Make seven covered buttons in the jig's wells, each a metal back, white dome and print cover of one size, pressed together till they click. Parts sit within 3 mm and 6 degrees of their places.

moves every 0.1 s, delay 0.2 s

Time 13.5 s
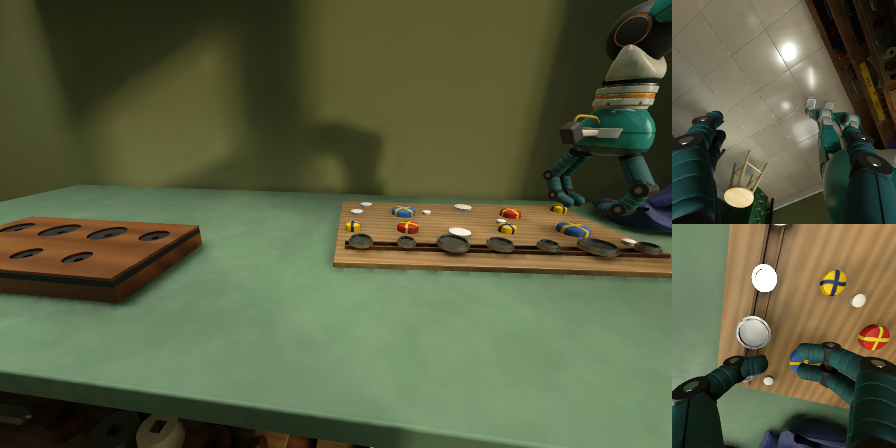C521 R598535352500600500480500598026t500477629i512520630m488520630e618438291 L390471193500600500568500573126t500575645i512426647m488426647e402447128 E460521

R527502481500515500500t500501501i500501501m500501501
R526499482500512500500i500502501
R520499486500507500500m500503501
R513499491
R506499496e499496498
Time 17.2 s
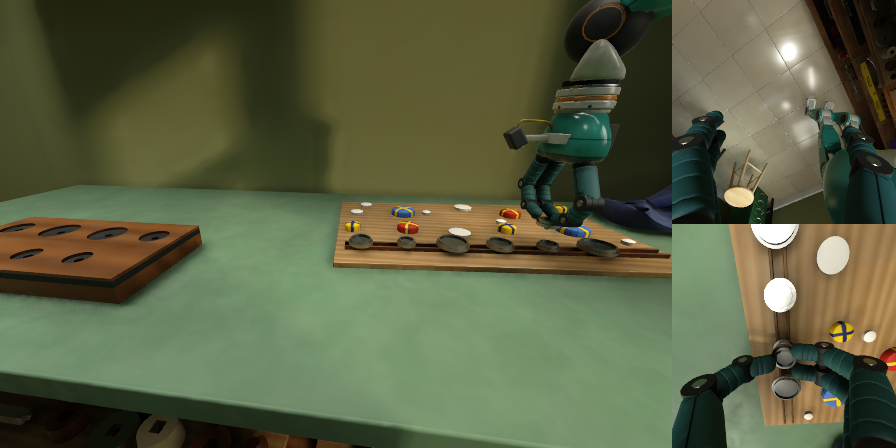C521 R569535344500600500506500600014t500483630i512515631m488515631e612435299 L390471193500600500569500573126t500575645i512426647m488426647e402448128 E460521

R446499500
R445500500500501500500
R445500499
R446500498500501501500
R446500497
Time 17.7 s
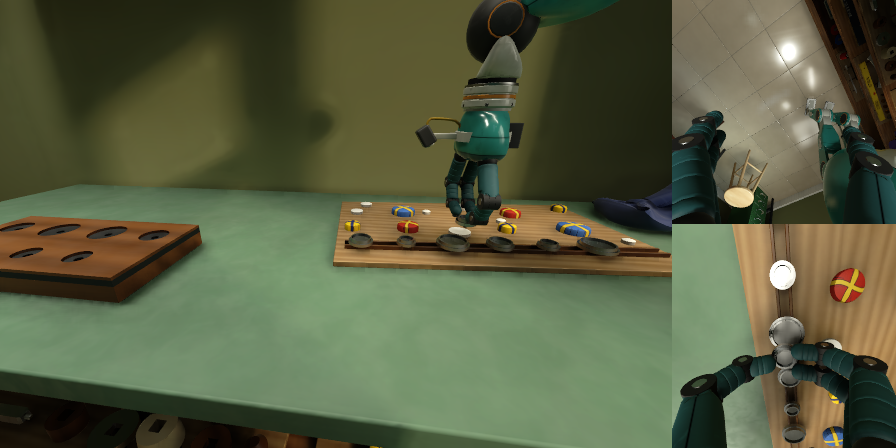C521 R540535344500600500508500600014t500483630i512515631m488515631e602444318 L390471193500600500568500573126t500575645i512426647m488426647e402447128 E460521

R446500497500501500500
R446500497500501500500e459516530
R446500496
R446500495501501501500
R447500494
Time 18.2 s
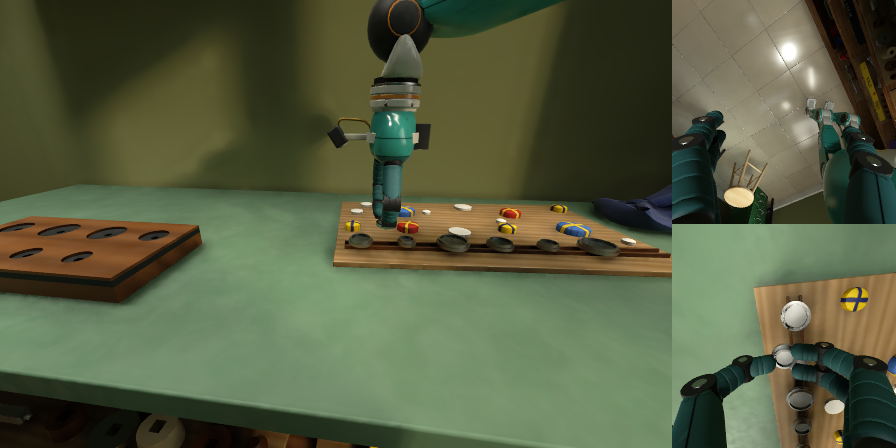C521 R511535342500600500509500600014t500483630i512515631m488515631e582454334 L390471193500600500568500573126t500575645i512426647m488426647e402447128 E460521

R446497494500501500500
R446496493500501500500
R447497492
R447497492500501501500e450506505
R447497492
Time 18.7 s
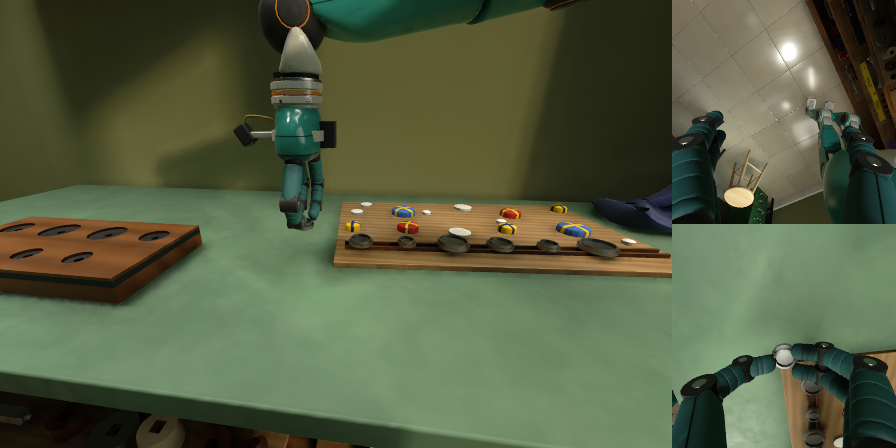C521 R482534338500600500511500599014t500483630i512515631m488515631e555461342 L390471193500600500568500573126t500575645i512426647m488426647e402447128 E460521

R447497491500501500500
R447497490
R447499489
R447500489
R449502489501501501500e450503482
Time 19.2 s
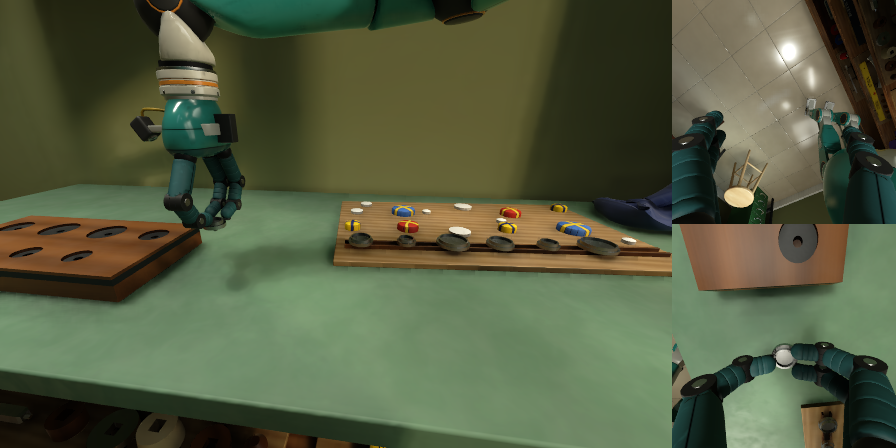C521 R453532333500600499513501599014t500483630i512515631m488515631e527464340 L390470193500600500569500573126t500575645i512426647m488426647e402447128 E460521

R451503489
R458504490
R467506491
R476504494
R485503496
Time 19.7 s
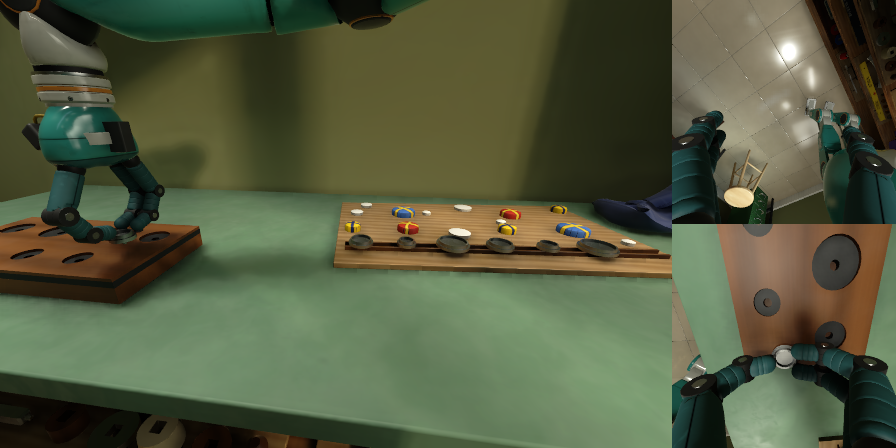C521 R429535328500600500514500599014t500483630i512515631m488515631e503468329 L390471193500600500568500573126t500575645i512426647m488426647e402447128 E460521

R493501499
R498500500
hold
hold
hold
hold
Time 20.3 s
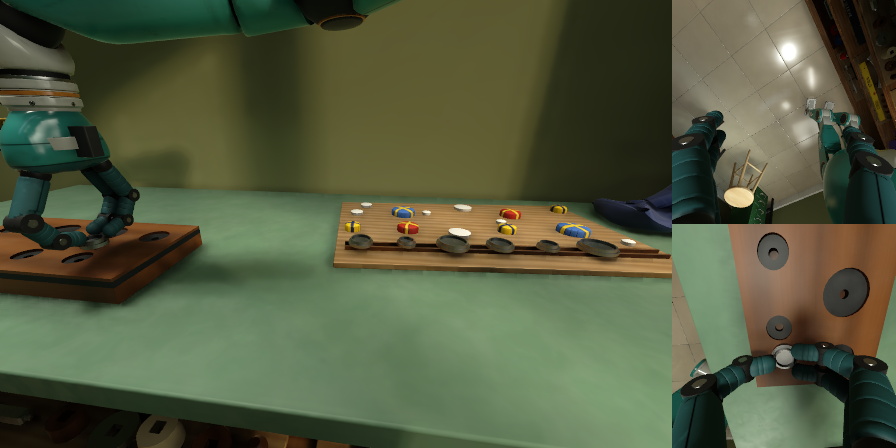C521 R424535326499600500513500599014t500483630i512515631m488515631e499469327 L390471193500600500568500573126t500575645i512426647m488426647e402447128 E460521

hold
R494502500
R487503499499500499500
R484504498
R487505499500500500500
R492506500
R496507500
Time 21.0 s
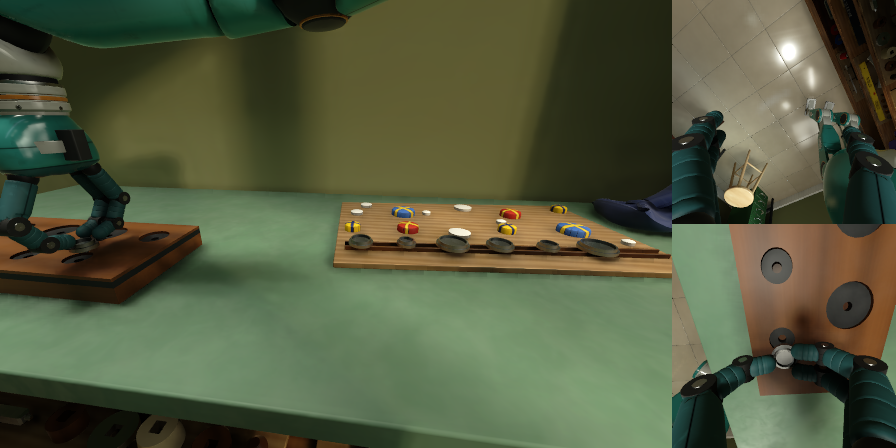C521 R419537326501600499513501599014t500483630i512515631m488515631e493470321 L390471193500600500568500573126t500575645i512426647m488426647e402447128 E460521

R499506500
R500505500
R500504500
R500504500t500504498i500497499m500497499
Rt500501499i500499499m500499499
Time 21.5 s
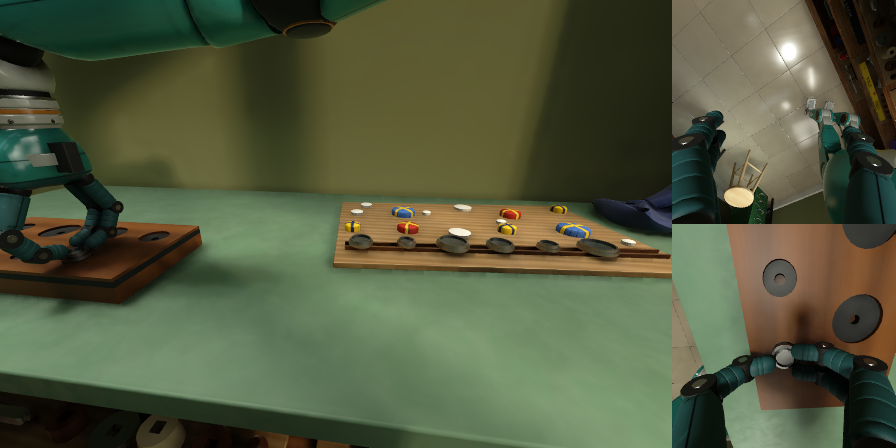C521 R418540326500600500513500599014t500483630i512515631m488515631e492472320 L390471193500600500568500573126t500575645i512426647m488426647e402447128 E460521

Rt500499500i500501500m500501500
Rt500497500i500502500m500502500
Rt500497500i500503500m500503500
Ri500503500m500503500
hold
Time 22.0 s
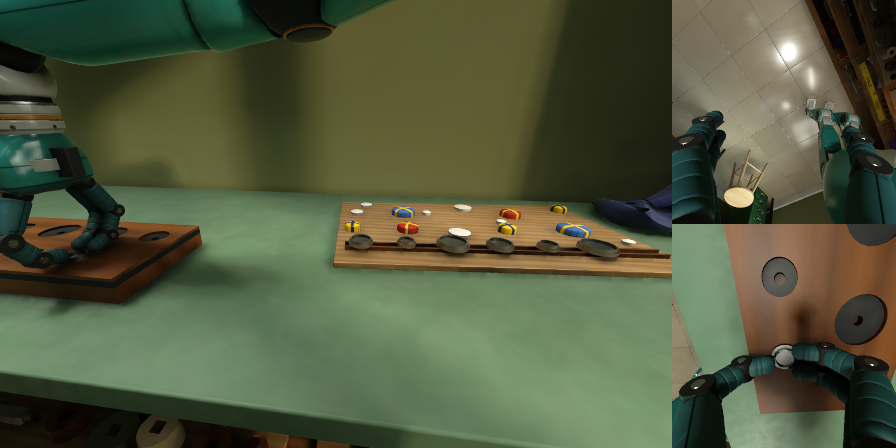C521 R418541326500600500513500599018t500481629i512516631m488516631e492473320 L390471193500600500568500573126t500575645i512426647m488426647e402447128 E460521

hold
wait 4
R501494500
R504489500t500501500m500499500
R514486502500501500500t500503499i500498499m500498499
R527486504500502500500t500503500i500497500m500497500e528487524
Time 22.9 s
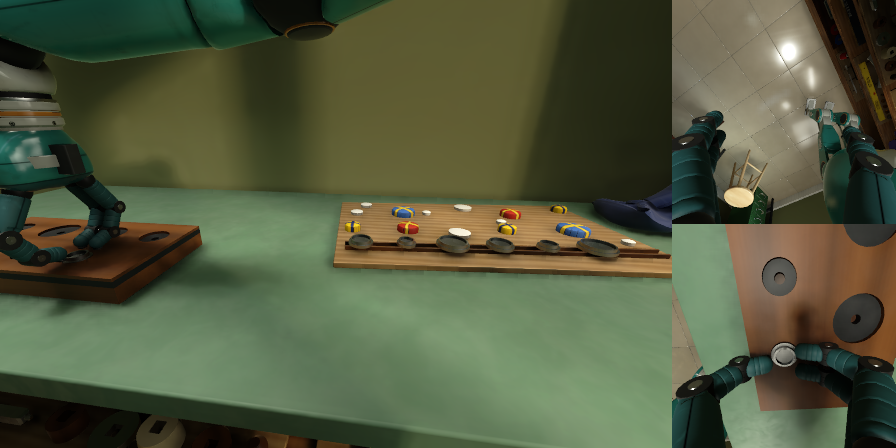C521 R418538326500600500514500599021t500481629i512518631m488518631e493471321 L390471193500600500568500573126t500575645i512426647m488426647e402447128 E460521

R540490508500504500500t500502499i500498499m500498499e540487530
R549495509500506500500t500503499i500498499m500497499
R554498509499508500500t500499501i500500501m500499500
R555499509499508499500t500500501i500499500m500499500
R556501509500509499500t500499501i500500501m500501501
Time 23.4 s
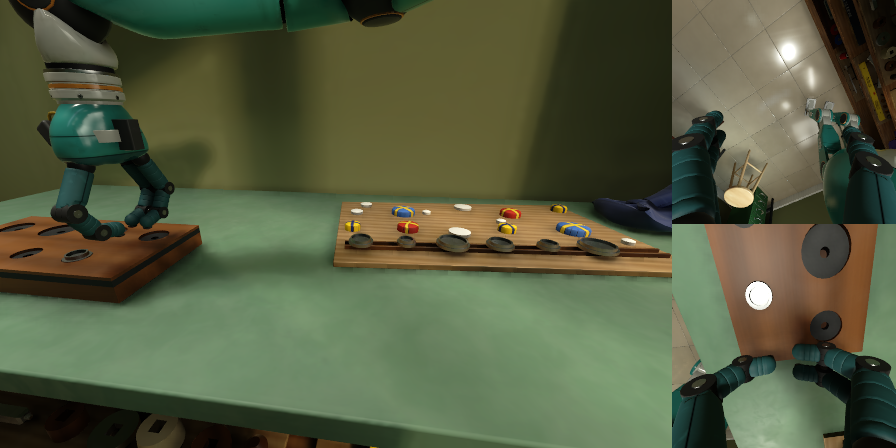C521 R440533330499600500522500597014t500484628i512516630m488515630e515466336 L390471193500600500568500573126t500575645i512426647m488426647e402447128 E460521

R555501508500510500500e552493513
R555502508499510500500e552492509
R555504508499510499500e551493505
R556506508499511499500
R555505509500511500500
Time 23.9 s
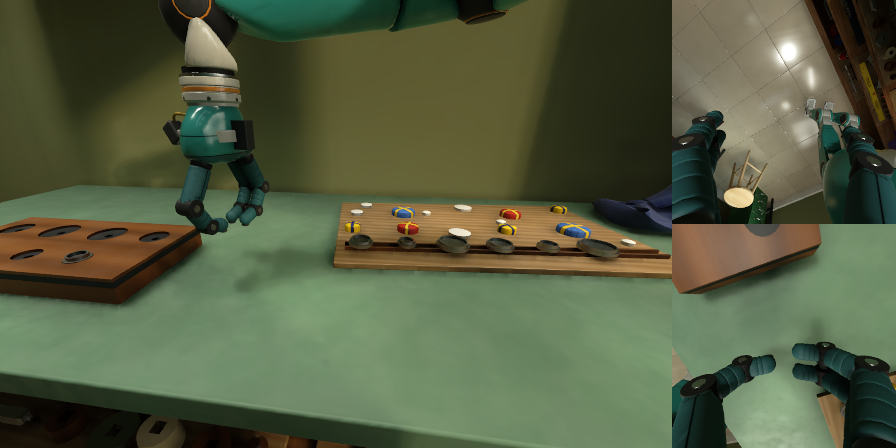C521 R470535334500600500539500592016t500483629i512516631m488516631e544463343 L390471193500600500568500573126t500575645i512426647m488426647e402448128 E460521

R555506508500512499500
R555505507500512499500
R555503507500512500500
R555502508500512500500
R555501508499512500500
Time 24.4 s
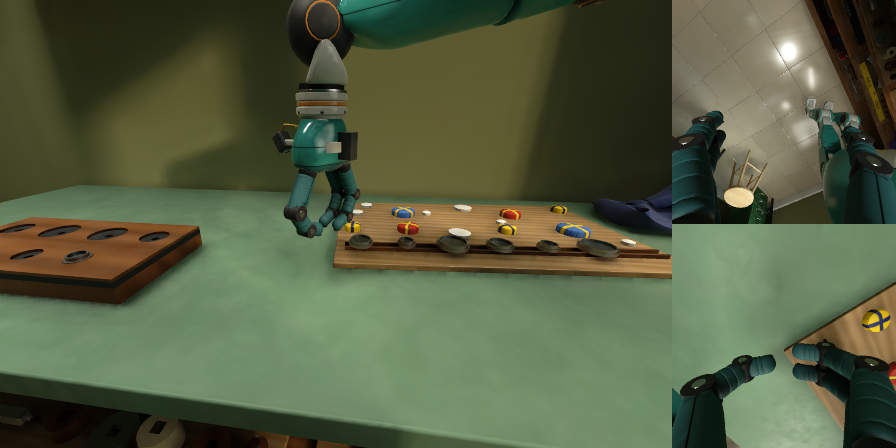C521 R500537339500600500559500581016t500483629i512516631m488516631e573458338 L390471193500600500568500573126t500575645i512426647m488426647e402447127 E460521

R556500507499513499500
R556500506500513499500
R556500506500512500500
R556500506500512500500
R556500506500512499500
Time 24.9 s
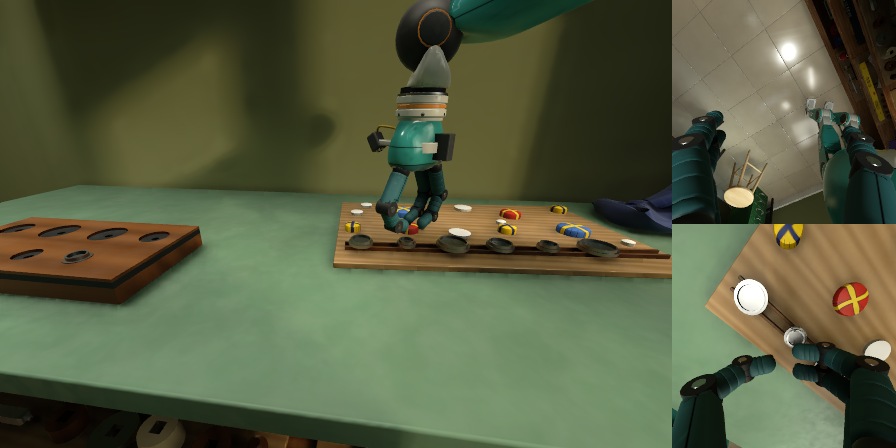C521 R530538343500600500576500565016t500483629i512516631m488516631e597448324 L390471193500600500568500573126t500575645i512426647m488426647e402447128 E460521

R555500506500512499500e524482467
R555500506500512500500e522485467
R556500506500511500500
R557499506500510500500
R556500505499510500500
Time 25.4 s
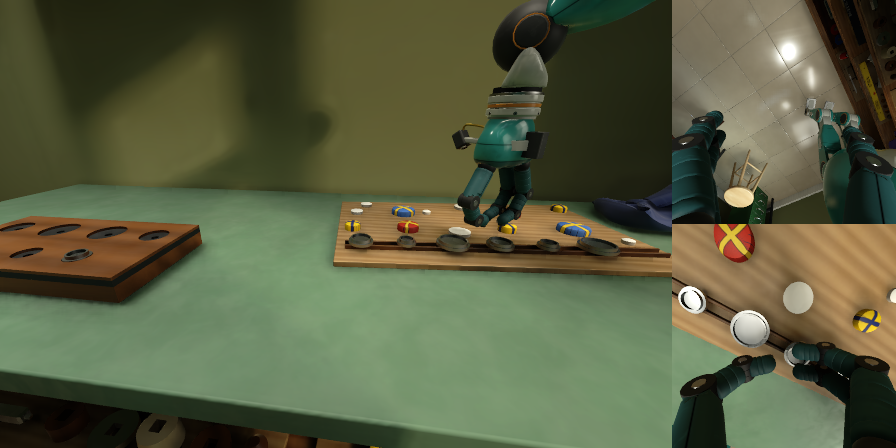C521 R561537346500600500589500546016t500483629i512516631m488516631e609438306 L390470193500600500568500573126t500575645i512426647m488426647e402447128 E460521

R555500505500510500500
R556500505500509499500
R556500505500508499500
R554501505500508500500e507500487
R552503504500507500500e506503490
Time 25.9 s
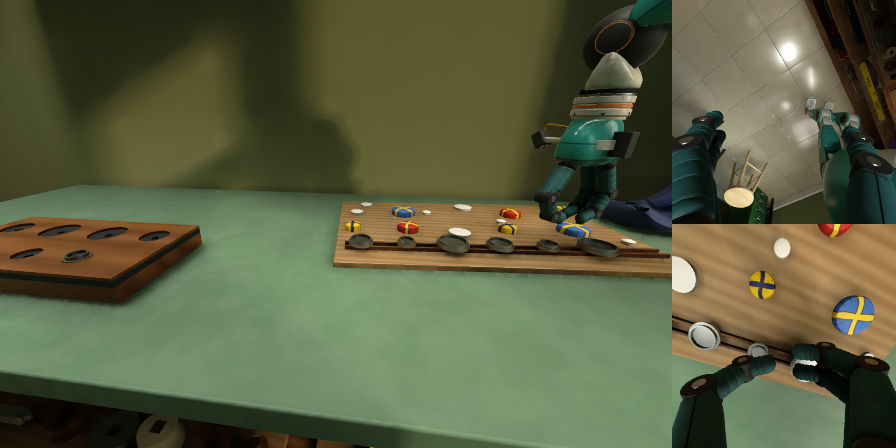C521 R591537349500600500595500530016t500483629i512516631m488516631e613433295 L390471193500600500568500573126t500575645i512426647m488426647e402447128 E460521

R546504503500505500500e504504495
R538504503500504500500
R527503502
R516503501
R507501501
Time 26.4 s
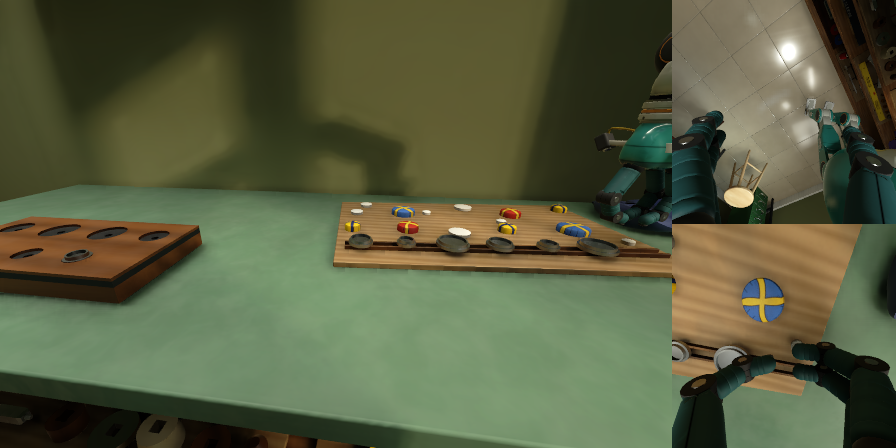C521 R614539351499600500598501521016t500483629i512516631m488516631e616435292 L390471193500600500568500573126t500575645i512426647m488426647e402447128 E460521

hold
R500500500
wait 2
R499506500
R499513500
R499516500
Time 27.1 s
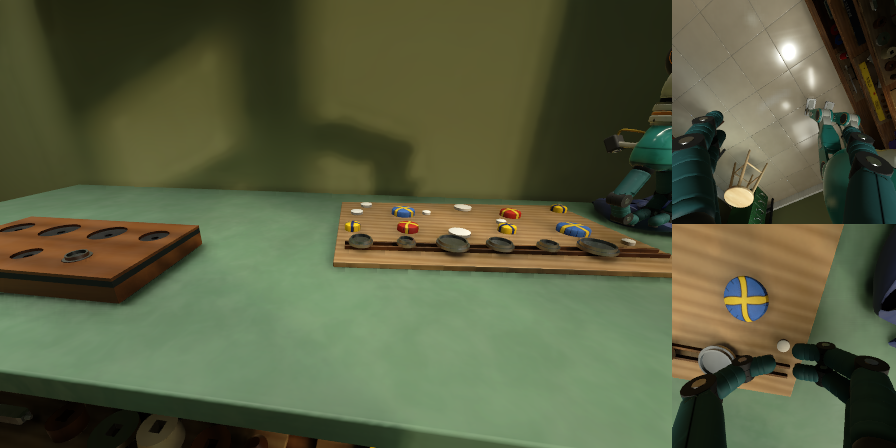C521 R615540352500600500598500521016t500483629i512516631m488516631e616435293 L390471193500600500568500573126t500575645i512426647m488426647e402447128 E460521

R500515500
R500511500
R500507500t500504500i500496500m500495500
R500504500t500505500i500495500
R500502500i500495500m500495500
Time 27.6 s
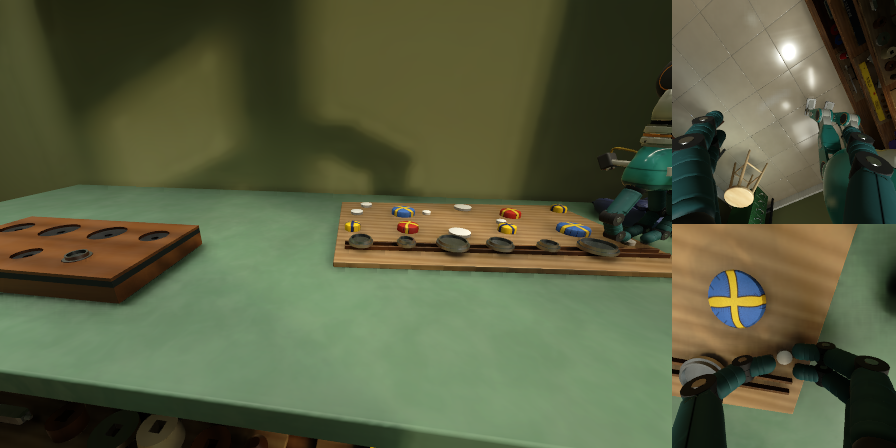C521 R615547352500600500598500521015t500484629i512515631m488515631e615437297 L390471193500600500568500573126t500575645i512426647m488426647e402447128 E460521

Rt500504500i500495500m500494500
Rt500499500i500499500m500494500
Rt500500499i500498499m500499499
R500501500t500502498i500497498m500498498
Rt500503498
Rt500504498i500497498m500498498
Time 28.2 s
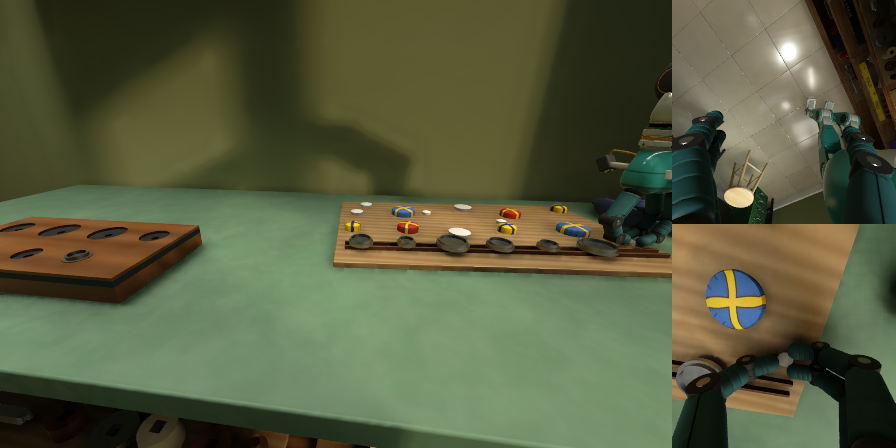C521 R615547352500600500598500521007t500486630i512511631m488510631e615437297 L390471193500600500568500573126t500575645i512426647m488426647e402447128 E460521

R500497500
R500492500i500496498m500497498
R495485499500499499500
R486479499500498500500
R473479498500497500500
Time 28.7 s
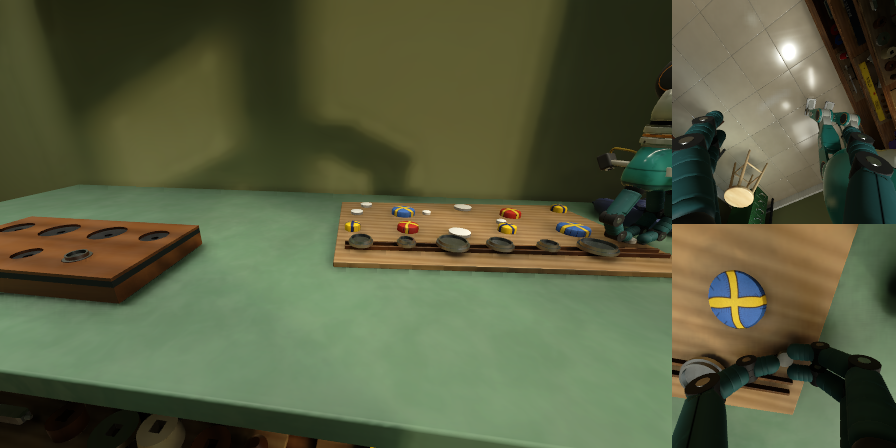C521 R615545351500600500598500521007t500487629i512511631m488510631e615436295 L390471193500600500568500573126t500575645i512426647m488426647e402447128 E460521

R459485497500495500500t500504498e500495495
R450492497500493500500
R446497497500492500500
R445500496499492500500m500496498
R445501495500491500500
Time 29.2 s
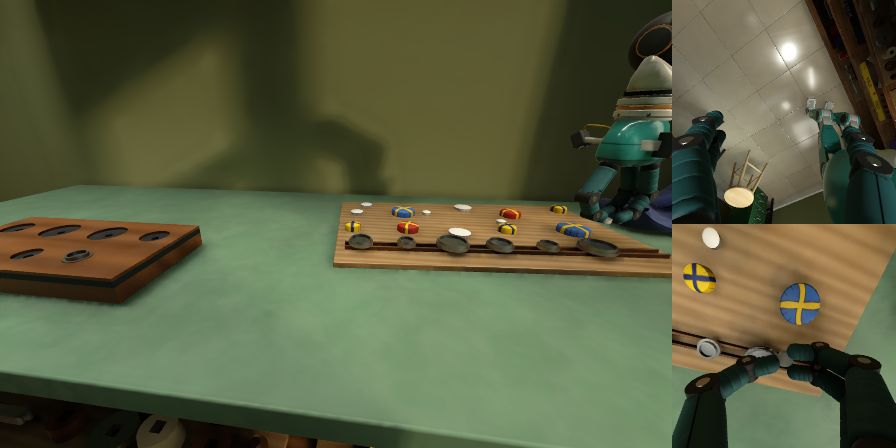C521 R595537350500600500595500530007t500487629i512511631m488510631e614433294 L390471193500600500568500573126t500575645i512426647m488426647e402447128 E460521

R445501495500490501500
R445500495500490501500i500495498
R444500495500490500500
R444500495500489500500t500505498
R444500494499488501500i500495497
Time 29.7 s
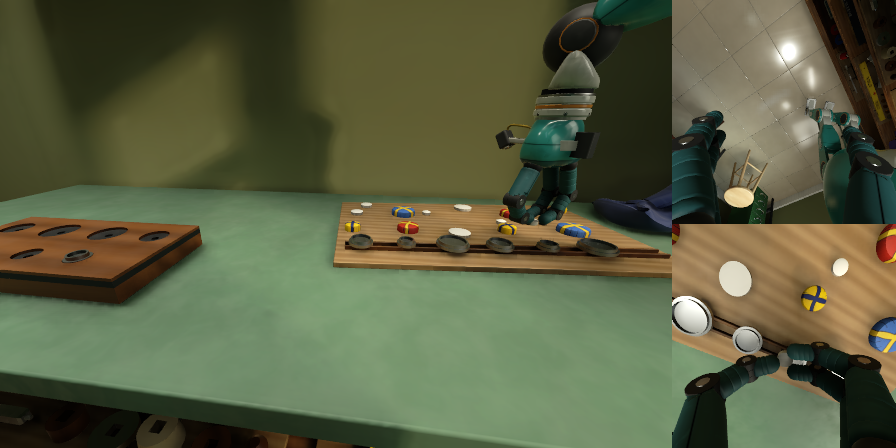C521 R565537347500600500589500546007t500487629i512511631m488510631e609437306 L390471193500600500568500573126t500575645i512426647m488426647e402447128 E460521

R445500494499488501500
R445500494500488500500
R445500494500488500500
R445501494500488501500
R445500494500488501500e464519530
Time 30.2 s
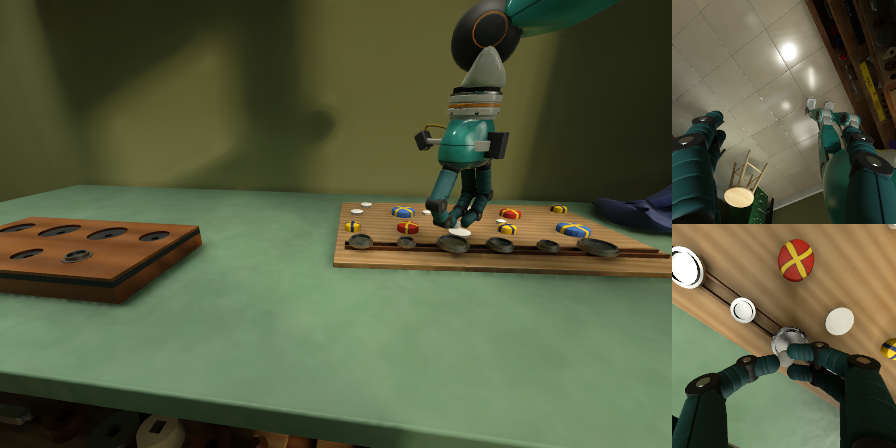C521 R535537343500600500576500565006t500487629i512511631m488510631e597447323 L390471193500600500568500573126t500575645i512426647m488426647e402447128 E460521

R445500493500487500500e458517529
R444500493501487500500e455517526
R445500492500488500500e452518523
R445498492500488500500e450515519
R446497492500488500500e450512514
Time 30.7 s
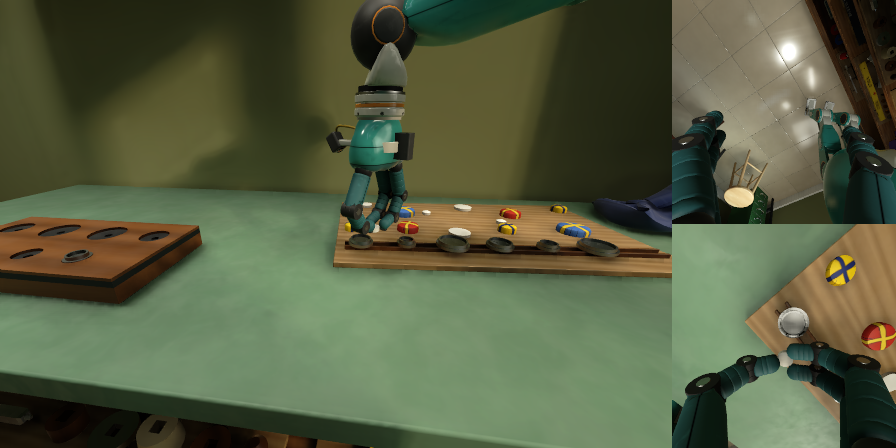C521 R506537340500600500559500581006t500487629i512511631m488510631e575457338 L390471193500600500568500573126t500575645i512426647m488426647e402448128 E460521

R445494492500488501500
R446496491500489501500
R446496491500489500500
R445494492500489500500
R446496491500490501500
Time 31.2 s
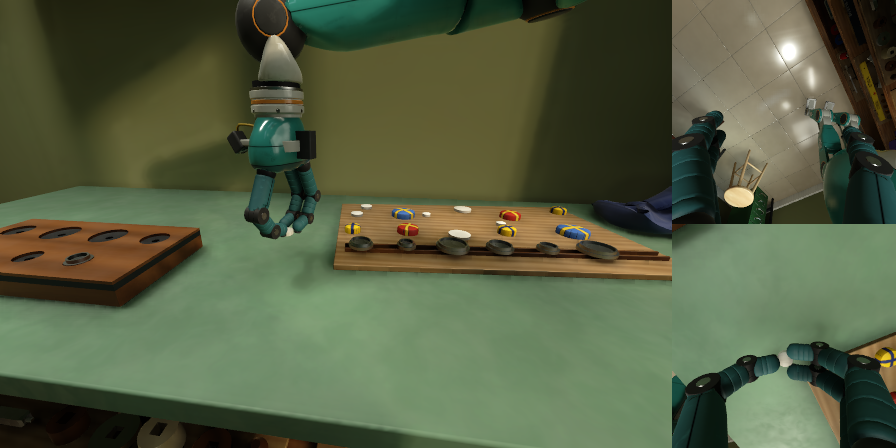C521 R476536335500600500539500592006t500487630i512511631m488510631e547464343 L390472193500600500568500573126t500575645i512426647m488426647e403448127 E460521

R446498491501491501500e448503492
R446498491501491501500e447502488
R446499491500492500500e448504484
R447499491500493501500e450504480
R452501491500494500500
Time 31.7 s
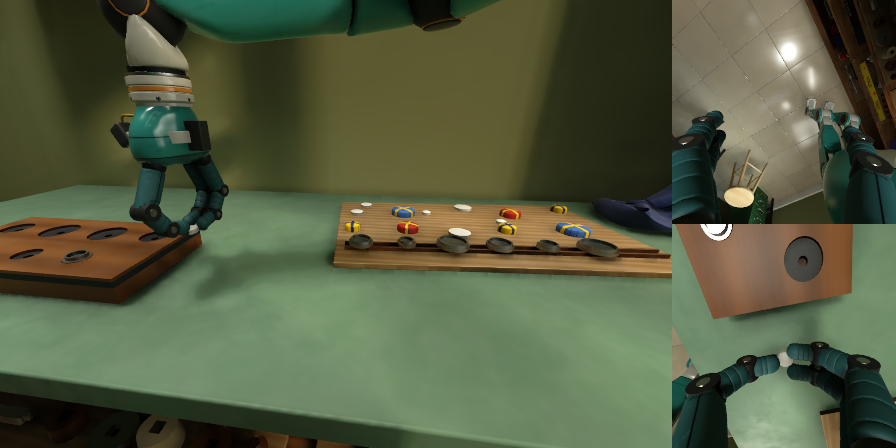C521 R447534330500600500522500598006t500487630i512511631m488510631e517466337 L390471193500600500569500573126t500575645i512426647m488426647e402448128 E460521

R459500493501496501500
R469501494501497501500
R480500496
R489500498
hold
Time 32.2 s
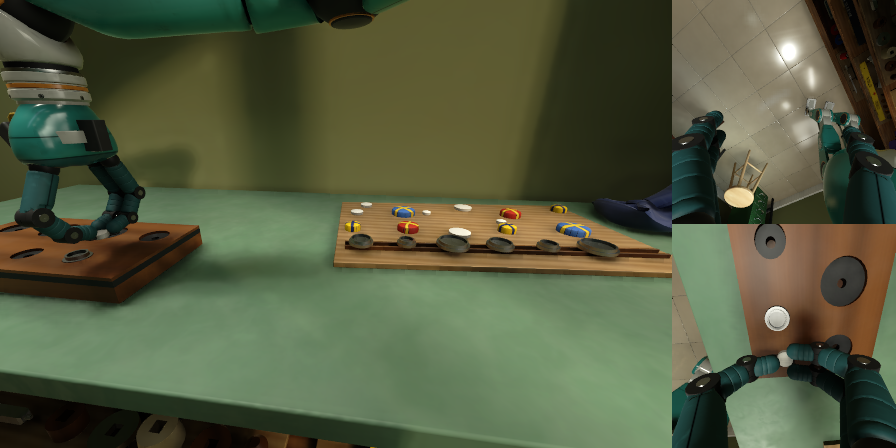C521 R425534326500600500513500599006t500487630i512511631m488510631e498468326 L390471193500600500568500573126t500575645i512426647m488426647e402447128 E460521

R499500500
hold
hold
hold
R495503501
R491506501
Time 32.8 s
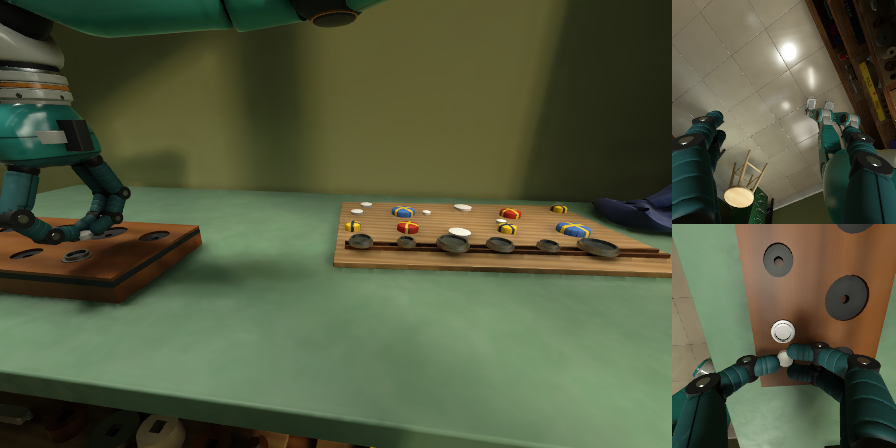C521 R423534326500600500513500599006t500487630i512511631m488510631e498468326 L390471193500600500568500573126t500575645i512426647m488426647e402447128 E460521

R489507500
R490507500
R494507501
R497507501
R499506500
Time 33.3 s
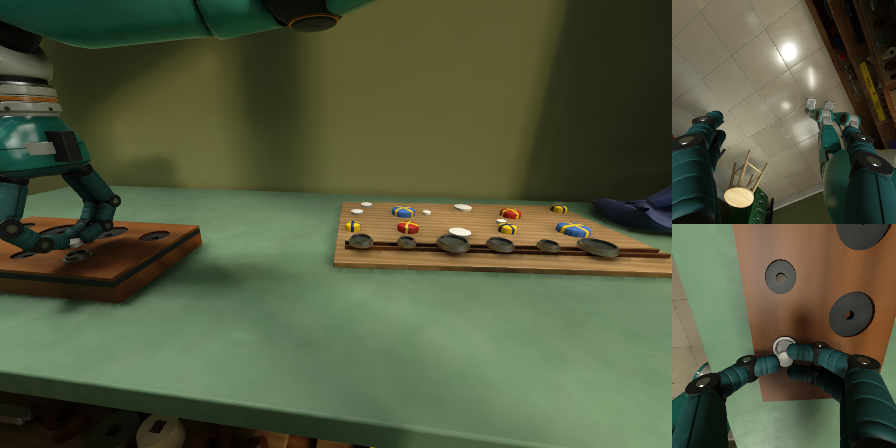C521 R418537326500600500513500599006t500487630i512511631m488510631e493471321 L390471193500600500568500573126t500575645i512426647m488426647e402447128 E460521

R500506499
R500505500
R500503500t500504498i500496497m500497499
Rt500501499i500499499m500499499
Rt500499500i500501500m500501500
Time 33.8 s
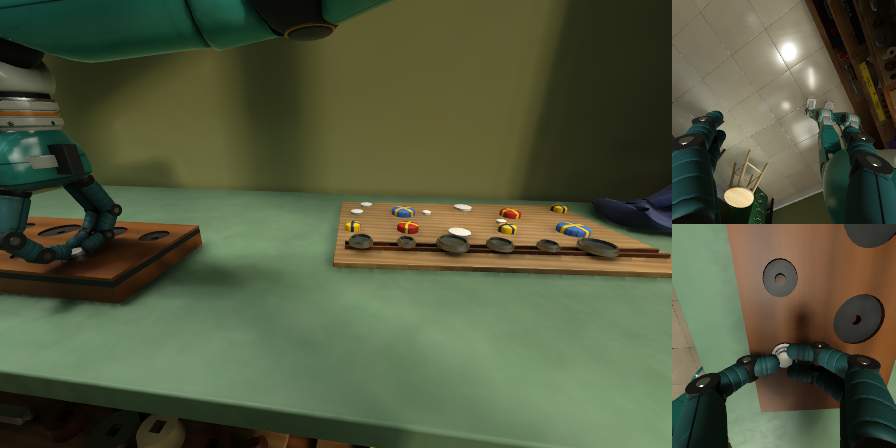C521 R418540326500600500513500599006t500487630i512511631m488510631e492472321 L390471193500600500568500573126t500575645i512426647m488426647e402447128 E460521

Rt500498500i500503500m500502500
Rt500496500i500504500m500504500
hold
hold
Ri500502501
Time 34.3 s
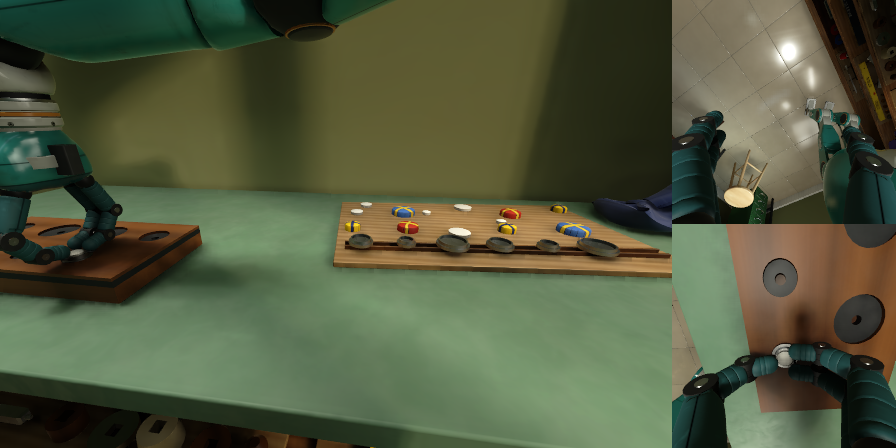C521 R418540326500600500513500599012t500484629i512514631m488513630e492472321 L390471193500600500568500573126t500575645i512426647m488426647e402447128 E460521

hold
Rt500501500
R501495501i500502501
R502490501
R511486504i500501500m500501500
R524486507t500498500i500502499m500503500e524488521
R537489513t500492500i500507499m500509500e537488528
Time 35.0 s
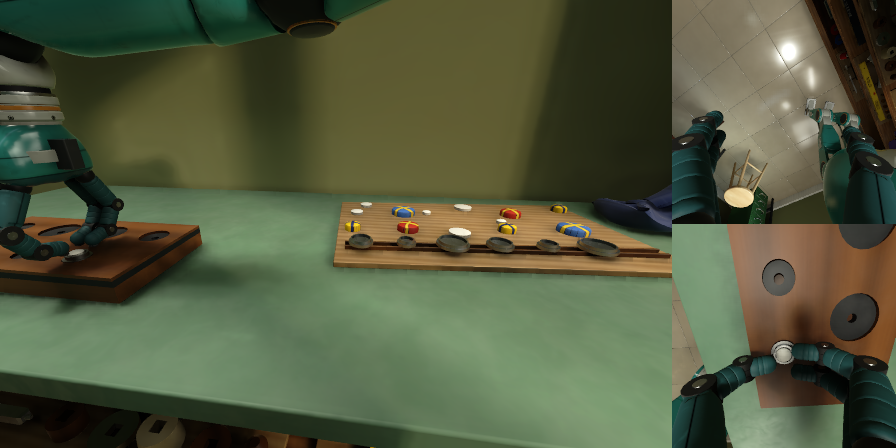C521 R419537326499600500513500599014t500484629i512516631m488514631e495470323 L390471193500600500568500573126t500575645i512426647m488426647e402447128 E460521

R546493516m500508500
R551498517499500499500
R552499517
R553500518
R553500518e551493515
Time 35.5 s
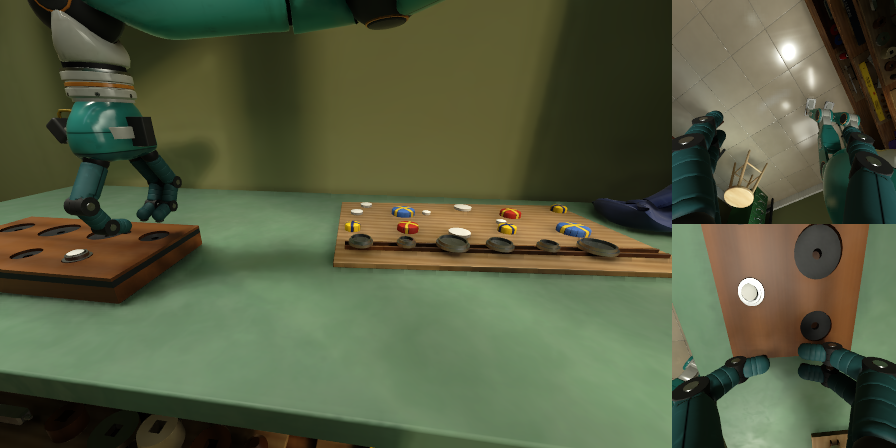C521 R441533334500600500513500599029t500477629i512522630m488522631e519466338 L390471193500600500568500573126t500575645i512426647m488426647e402447128 E460521

R553502517e551492510
R553503517e551494506
R553504518e550494503
R553507518
R552506517
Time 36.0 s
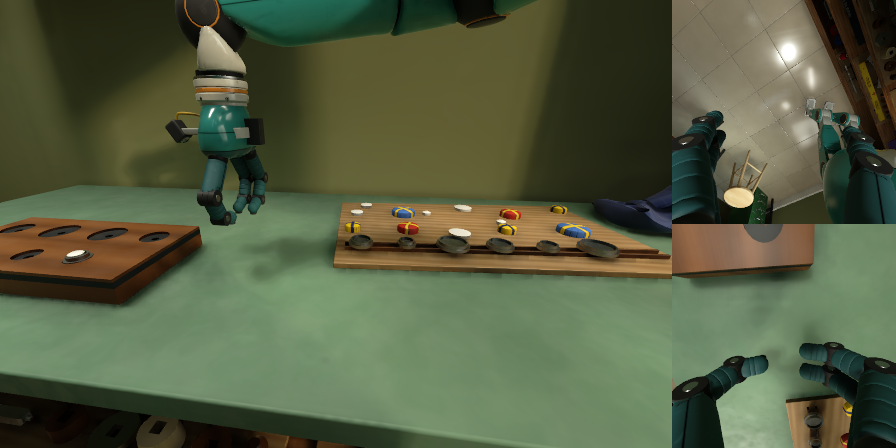C521 R470534343500600500513500599030t500476629i512523630m488523631e547463343 L390471193500600500568500573126t500575645i512426647m488426647e403447127 E460521

R552505517
R553506517
R553505518
R553503518
R553501517
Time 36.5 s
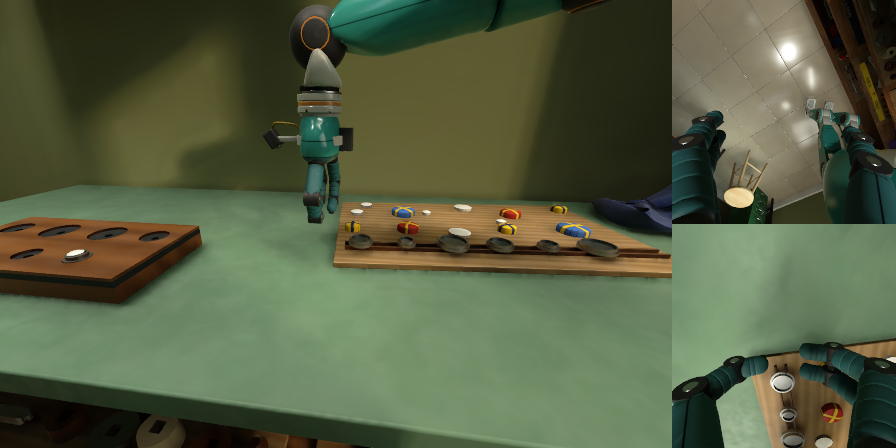C521 R499537353500600500513500599030t500476629i512523630m488523631e572460339 L390471193500600500568500573126t500575645i512426647m488426647e402447128 E460521

R553500517
R554500517
R554500518
R553499518
R553499517
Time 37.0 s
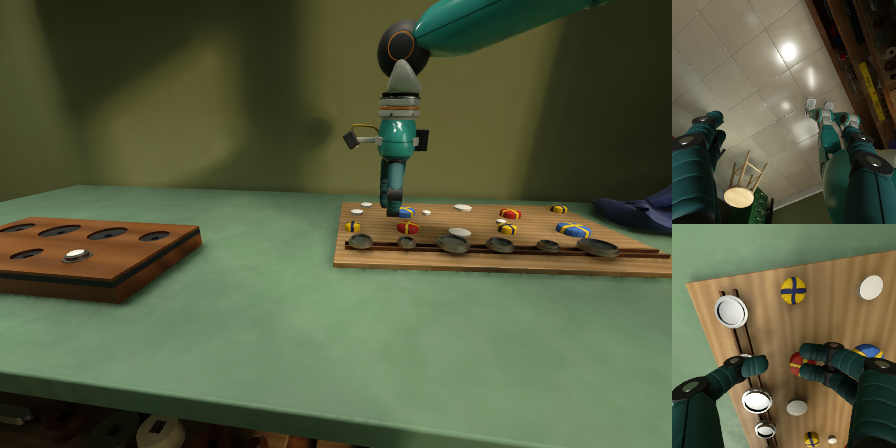C521 R527538363500600499514501599030t500476629i512523630m488523631e591453329 L390471193500600500568500573126t500575645i512426647m488426647e402447128 E460521

R553500517
R553500517
R553500517
R553500517
R553500518
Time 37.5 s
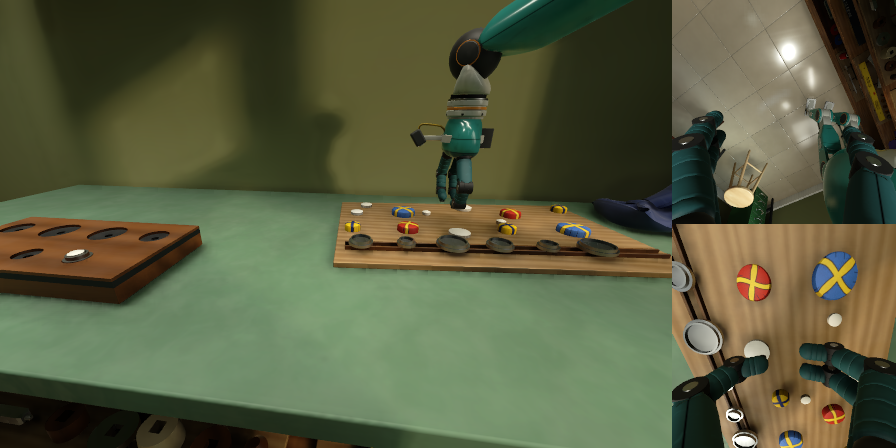C521 R556537372500600499514501599030t500476629i512523630m488523631e600446320 L390471193500600500568500573126t500575645i512426647m488426647e402447128 E460521

R553500518
R553500517
R553500516
R552500517
R552501517
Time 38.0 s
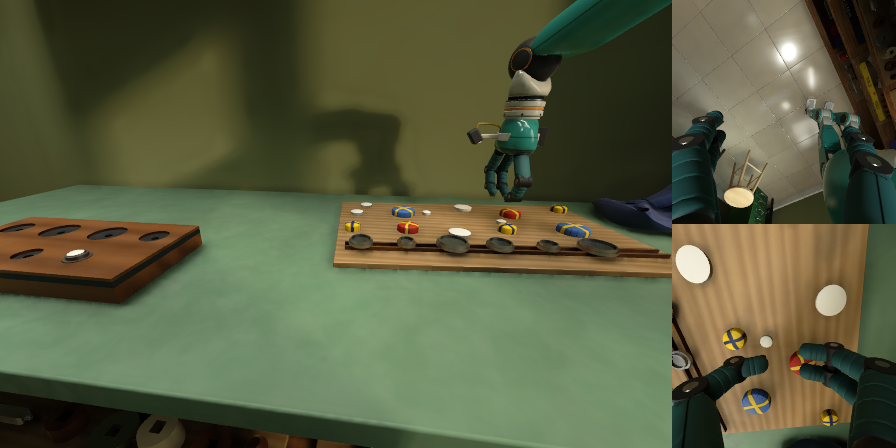C521 R585538382499600499514501599030t500476629i512523630m488523631e602445318 L390471193500600500568500573126t500575645i512426647m488426647e402447128 E460521

R551502517
R545503515
R537504512
R527504509e490515511
R518503506e492512509
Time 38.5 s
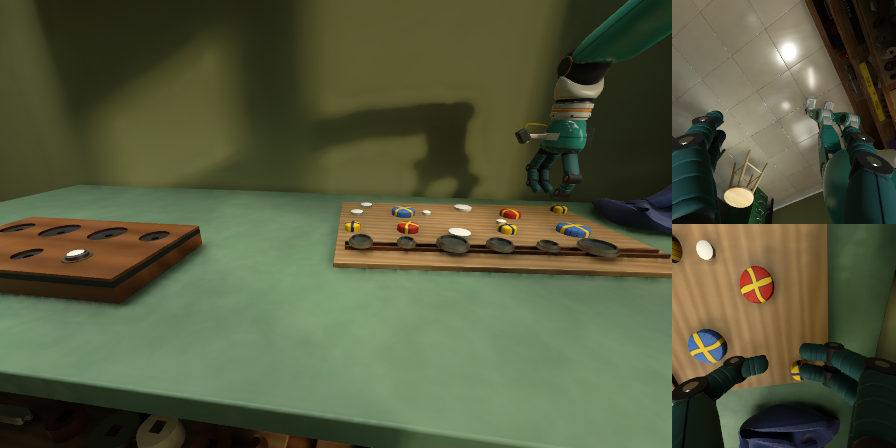C521 R611539391499600499514501599030t500476629i512523630m488523631e599454323 L390471193500600500568500573126t500575645i512426647m488426647e402447128 E460521

R508500504
R504501500
hold
hold
hold
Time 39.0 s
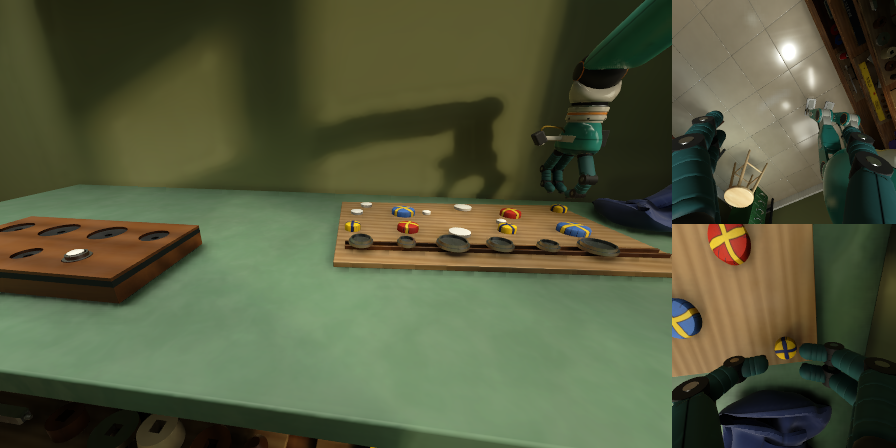C521 R618539393500600500514500599030t500476629i512523630m488523631e597457326 L391471193500600500568500573126t500575645i512426647m488426647e402447128 E460521

hold
R501506501
R502512501
R502516501
R502515500
R500512500
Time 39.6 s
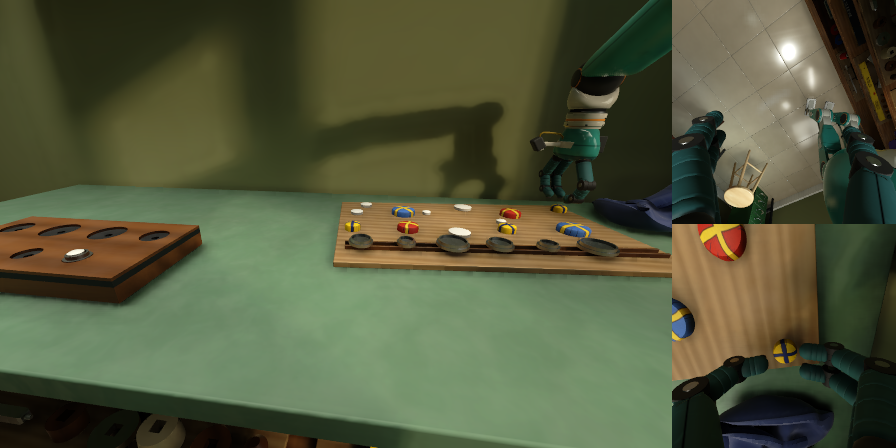C521 R619544394500600500514500599030t500476629i512523630m488523631e596460327 L390471193500600500569500573126t500575645i512426647m488426647e402447128 E460521

R500507500t500506500i500496500m500496500
R500504500i500495500m500495500
R500502500t500506500i500495500m500495500
Ri500495500m500495500
Rt500498500i500499500m500499500
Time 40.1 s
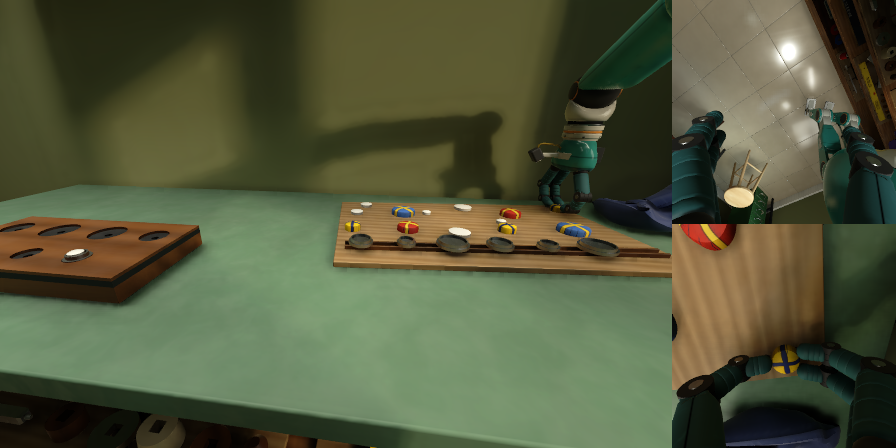C521 R619547394500600500514500599021t500481630i512519631m488519631e595462328 L390471193500600500568500573126t500575645i512426647m488426647e402447128 E460521

R500501500500499500500t500502498i500496498m500496498
Rt500508495i500493496m500493496
Rt500512493i500491495m500490495
R500499500
R500495500t500512493i500489495m500489495
R499488500
R491482497
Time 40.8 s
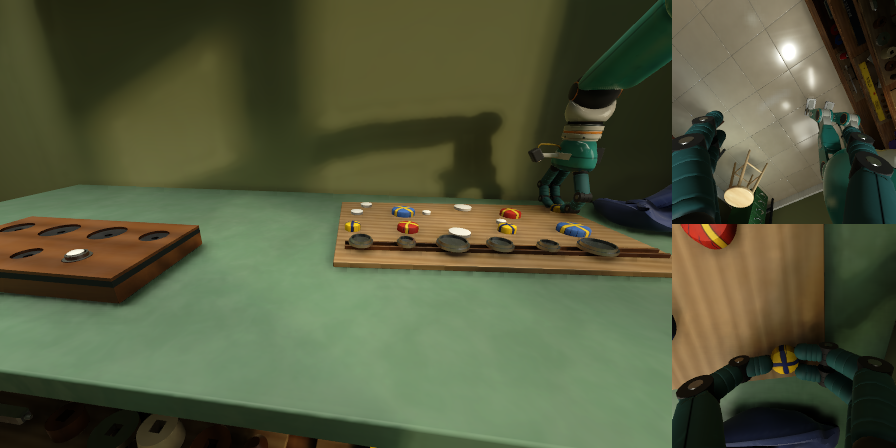C521 R619547394500600500513500599021t500481629i512518630m488518631e596462328 L390471193500600500568500573126t500575645i512426647m488426647e402447128 E460521

R482478493
R468482489
R457488485
R450495483
R448498482
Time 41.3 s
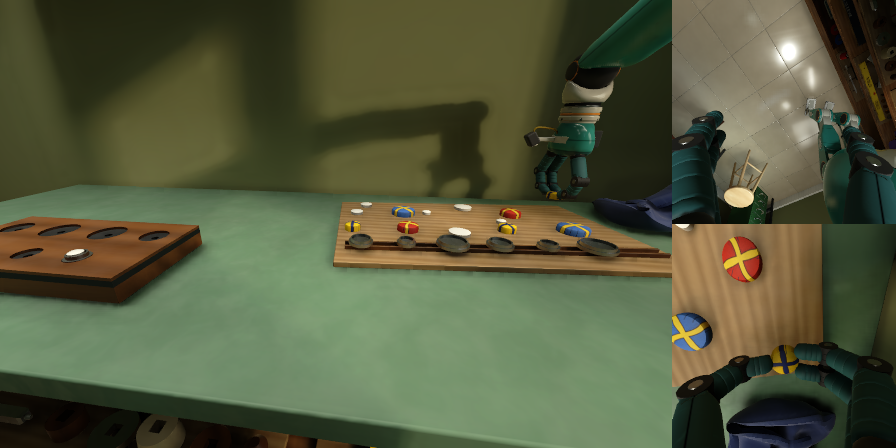C521 R608538390500600500513500599021t500481629i512518631m488518631e601449321 L390471193500600500568500573126t500575645i512426647m488426647e402447128 E460521

R448500482
R448500482
R448501482
R448501483500501500500
R448501483
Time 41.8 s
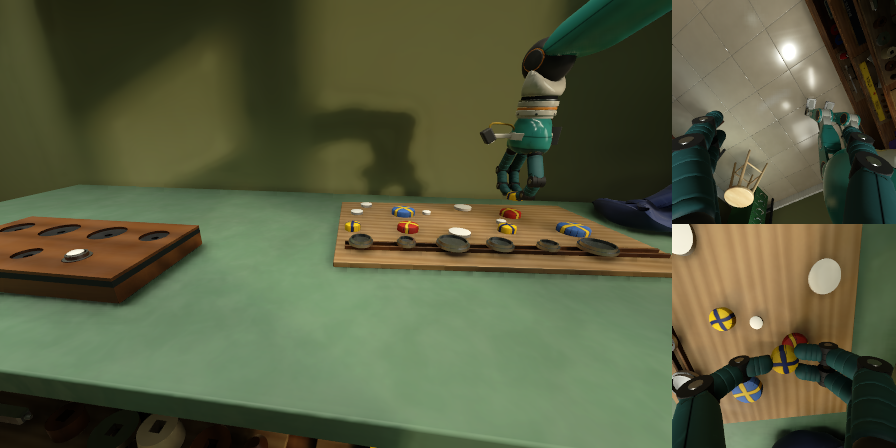C521 R580537380500600500513500599021t500481629i512518631m488518631e603444317 L390471193500600500568500573126t500575645i512426647m488426647e402447128 E460521

R448500482
R448500482499500501500
R448501482
R447501482
R447500482e482510517
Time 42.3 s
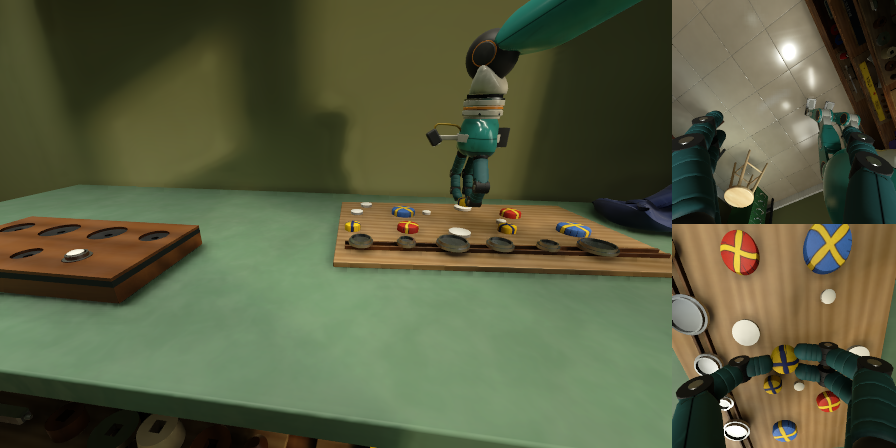C521 R552537370500600500514500599021t500481629i512518631m488518631e599447322 L390471193500600500568500573126t500575645i512426647m488426647e402447128 E460521

R448500483e479510518
R448500483e475511519
R448501482
R447500482
R448500482
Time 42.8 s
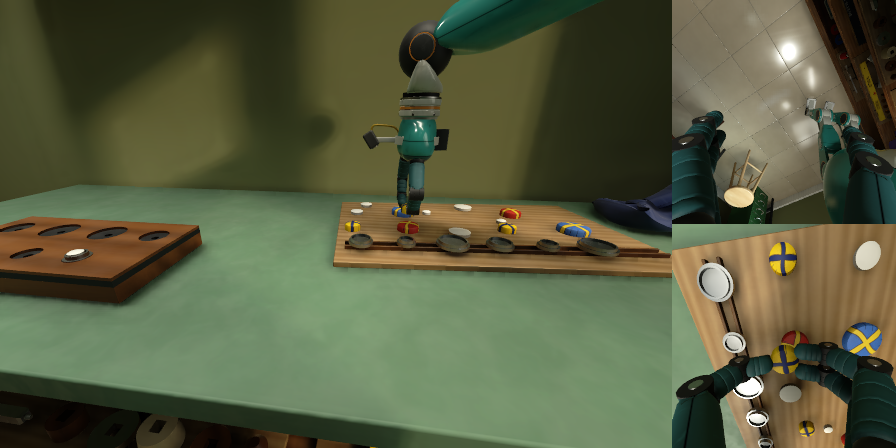C521 R524538360500600500513500599021t500481629i512518631m488518631e586454332 L390471193500600500569500573126t500575645i512426647m488426647e402448128 E460521

R448499482
R448497482
R448496482e456509513
R448495482e454506510
R448494482
